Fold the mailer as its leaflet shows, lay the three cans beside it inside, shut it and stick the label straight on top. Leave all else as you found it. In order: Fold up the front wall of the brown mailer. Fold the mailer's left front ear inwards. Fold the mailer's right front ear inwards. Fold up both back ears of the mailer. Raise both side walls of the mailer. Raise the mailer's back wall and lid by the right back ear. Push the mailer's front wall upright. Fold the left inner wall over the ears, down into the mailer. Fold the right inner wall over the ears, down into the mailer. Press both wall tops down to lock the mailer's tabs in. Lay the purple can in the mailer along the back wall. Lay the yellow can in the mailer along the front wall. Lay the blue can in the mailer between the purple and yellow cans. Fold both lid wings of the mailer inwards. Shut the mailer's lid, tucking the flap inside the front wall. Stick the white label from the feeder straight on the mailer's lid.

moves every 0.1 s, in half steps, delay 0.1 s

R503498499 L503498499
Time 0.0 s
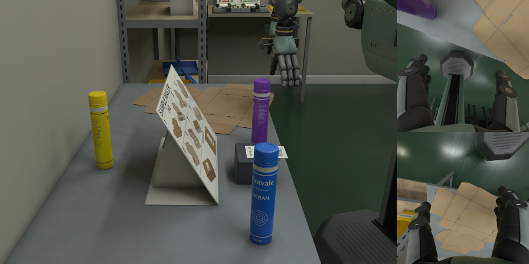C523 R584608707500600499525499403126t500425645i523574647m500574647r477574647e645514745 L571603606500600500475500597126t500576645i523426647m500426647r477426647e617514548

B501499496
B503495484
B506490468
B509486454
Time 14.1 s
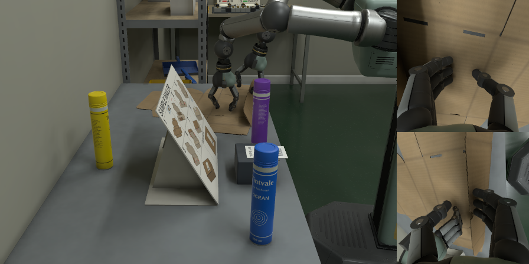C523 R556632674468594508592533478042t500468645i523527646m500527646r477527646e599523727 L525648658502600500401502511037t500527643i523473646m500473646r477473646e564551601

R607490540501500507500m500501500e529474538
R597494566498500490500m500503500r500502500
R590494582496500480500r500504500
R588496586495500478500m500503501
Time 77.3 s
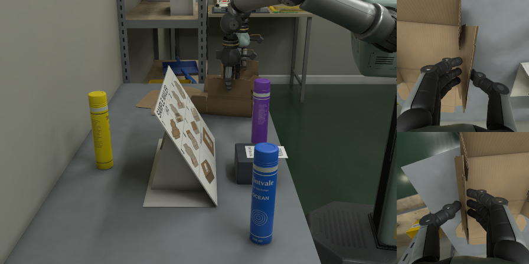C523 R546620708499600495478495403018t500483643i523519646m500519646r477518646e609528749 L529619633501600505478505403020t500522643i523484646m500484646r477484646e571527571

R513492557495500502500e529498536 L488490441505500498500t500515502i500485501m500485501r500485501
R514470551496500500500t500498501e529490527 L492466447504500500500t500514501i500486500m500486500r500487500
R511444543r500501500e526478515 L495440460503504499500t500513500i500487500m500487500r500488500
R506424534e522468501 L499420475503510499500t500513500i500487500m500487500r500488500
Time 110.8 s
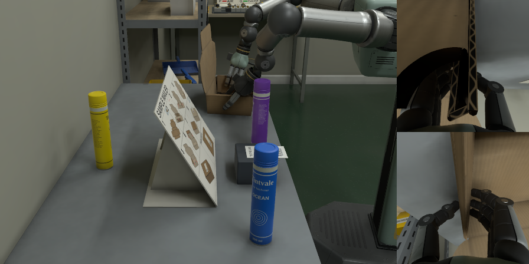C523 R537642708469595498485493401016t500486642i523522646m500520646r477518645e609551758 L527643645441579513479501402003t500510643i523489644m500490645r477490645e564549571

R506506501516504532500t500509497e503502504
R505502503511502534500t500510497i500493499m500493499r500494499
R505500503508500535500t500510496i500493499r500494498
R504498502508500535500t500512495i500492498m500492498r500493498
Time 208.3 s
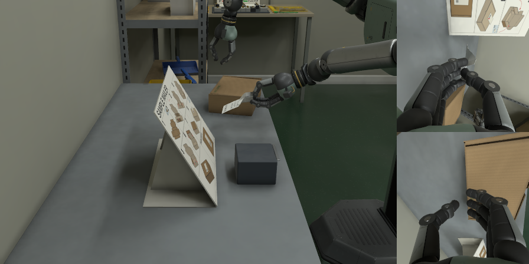C523 R522606685480598505595521475014t500484645i523515646m500515646r477515646e604522715 L547619601412547512454411507000t500504643i523500644m500491648r477501644e627558520

L501498620500504500500e401504602
L507500625501504498500e407520613
L510500624499506497500e419526616
L511500618m500514493r500501499e432532621
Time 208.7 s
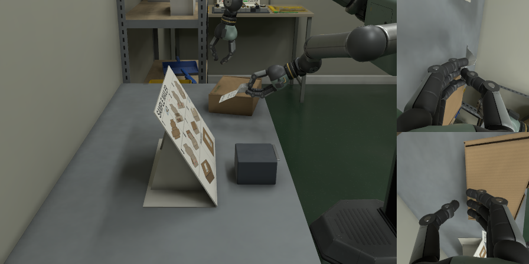C523 R522606685480598505595521475014t500484645i523515646m500515646r477515646e604522715 L546619625413547516454412508000t500504644i523501644m500491648r477501644e611559538

L511500618498504499500e443528626
L513500619499506497500
L513500623501506498500
L512498621500504500500
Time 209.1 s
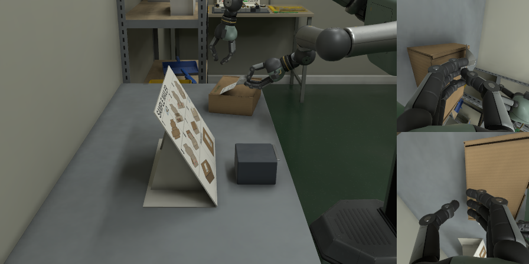C523 R522606685480598505595521475014t500484645i523515646m500515646r477515646e604522715 L548619654415549520452413511000t500504644i523501644m500491647r477502643e598567570

L511500612500504500500
L510500595500504500500
L509498562500504500500
L508498526
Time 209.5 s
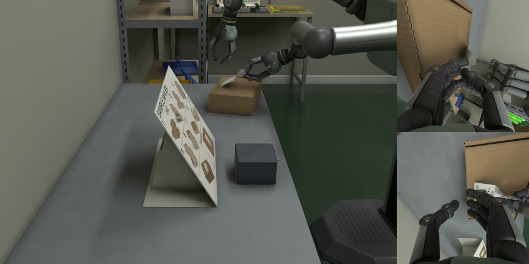C523 R522606685480598505595521475014t500484645i523515646m500515646r477515646e604522715 L550620677416549522453413513000t500504644i523501644m500491647r477502643e596569590

hold
Lm500515493
hold
hold
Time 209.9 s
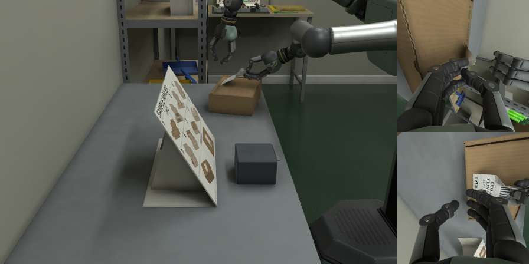C523 R522606685480598505595521475014t500484645i523515646m500515646r477515646e604522715 L550620679416549523453413513000t500504644i523501644m500491647r477502643e596569590

hold
L502496496
hold
hold
hold
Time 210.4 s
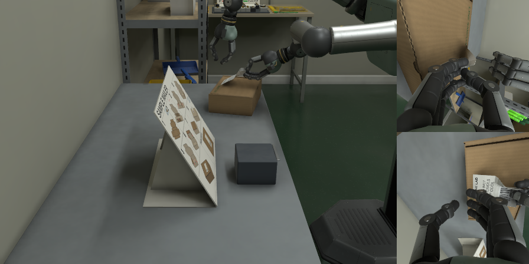C523 R522606685480598505595521475014t500484645i523515646m500515646r477515646e604522715 L550620678416549523453413513000t500504644i523501644m500491647r477502643e596569590

R507524499e489524504 L509508495500500496500
R512550497e484538515 L514520493497500492500
R514566498 L515524496498500490500t500495498m500516492
R514568498 L514520498497500492500
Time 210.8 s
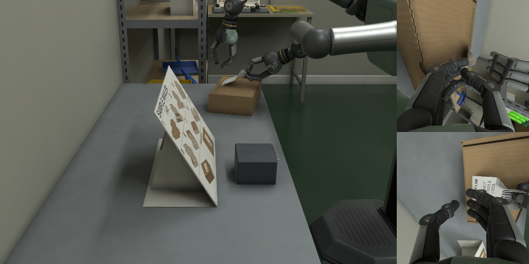C523 R524613685480598505595521475014t500484645i523515646m500515646r477515646e602527718 L552623678418553522449415514000t500504644i523501644m500491647r477502643e596571590

R514556498 L511512496498500495500
R512538497
R508526497
R505524498
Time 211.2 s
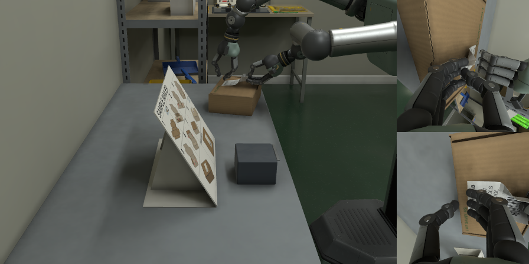C523 R526625685480598505595521475014t500484645i523515646m500515646r477515646e600532721 L553625677420555522447417515000t500504644i523501644m500492647r477502643e596572590

R505522498
R505520498
R505512498
R504510500501500498500r500500501
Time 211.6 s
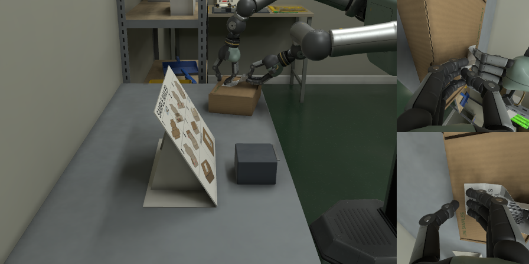C523 R526628684480598505595521475012t500484645i523514646m500514646r477514646e600534721 L553625677420555522447417515000t500504644i523501644m500492647r477502643e596572590

hold
Ri500502502m500502502r500502502
Ri500503502m500503502 Lt500495498m500512494
Rr500503502 Lt500498499m500504498
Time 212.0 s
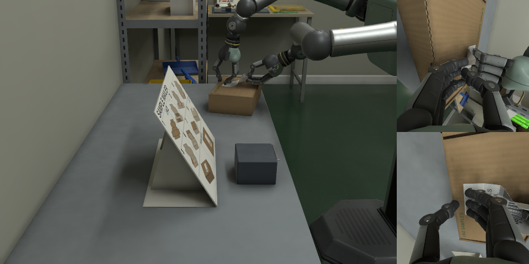C523 R527628684480598505595520475011t500484645i523513646m500513646r477513646e600534721 L553625677420555522447417515000t500505644i523501644m500492647r477502643e596572590

Ri500504502m500504502 Lt500501500m500499500
Rr500504502 Li500499500r500499500
Ri500504502m500505502 Lt500501500i500498500m500499500r500498500
Ri500505502r500504502 Lt500502500
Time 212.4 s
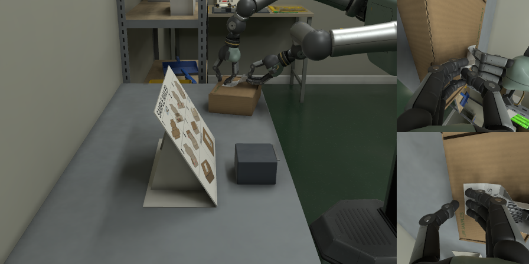C523 R527628684480598505595520475012t500484645i523513646m500513646r477513646e600534721 L553625677420555522447417515000t500506644i523500644m500490648r477502643e596572590

Rm500505502 Lt500504500i500496500m500497499r500496500
Rm500506502r500505502 Lt500507500i500491501m500494499r500491501
Ri500505502 Lt500510500i500487502m500491498r500487502
Ri500505502m500506502 Li500489502m500492498r500488503
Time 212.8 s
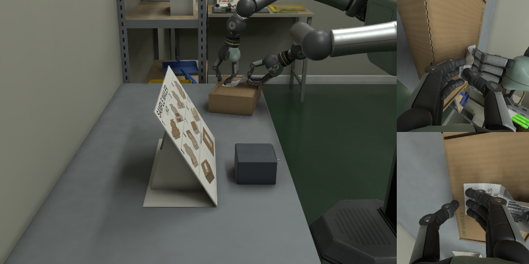C523 R526628684480598505595520475012t500484645i523514646m500514646r477514646e600534721 L553625677420555522447417515009t500511644i523493645m500484648r477494644e596572590

Ri500505502m500506502r500505502 L505498498t500506501i500492502r500491503
Ri500505502m500506502
Ri500505502m500506502r500505502
Lt500501500
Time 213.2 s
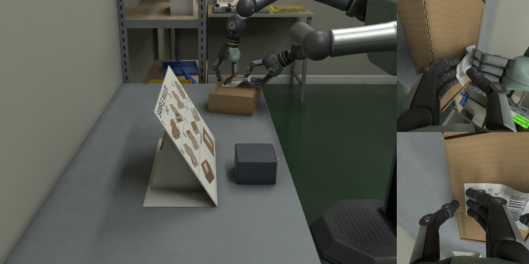C523 R526628684480598505595520475013t500484645i523514647m500514646r477515646e600534721 L553625677419555522447417514018t500517645i523485647m500481646r477486647e596572590

Ri500506502 Lm500499499r500499500
Rm500506502
Rr500505502
L508498497m500499500e500494500
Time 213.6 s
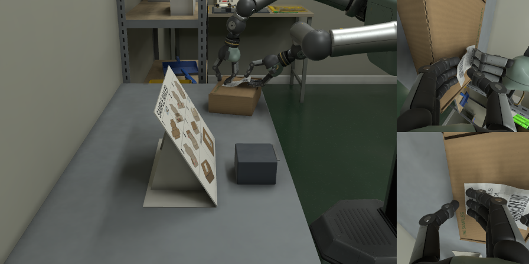C523 R526628684480598505595520475013t500484645i523515647m500515646r477515647e600534721 L553625677419555522447417515018t500517645i523485647m500481646r477485647e596572590

Rm500507502 L522496495m500500501e498482508
L533492487e499470511
R504512500 L527480471e495452496
L510468451m500502501e496426471
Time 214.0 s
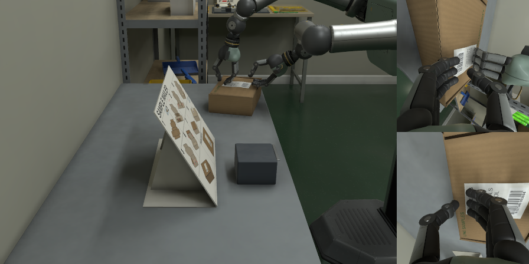C523 R526628684480598505595520475013t500484645i523515647m500515646r477515647e600534720 L558623674420555522447417515018t500517645i523485647m500481646r477485647e596565591

L474462433497498496500m500503500e502414439
R507512499i500506502r500506502 L442464422497498492500e510434405
R525512494499500497500 L424468422498500490500e515466392
R545512488499500493500 L415470422499500488500
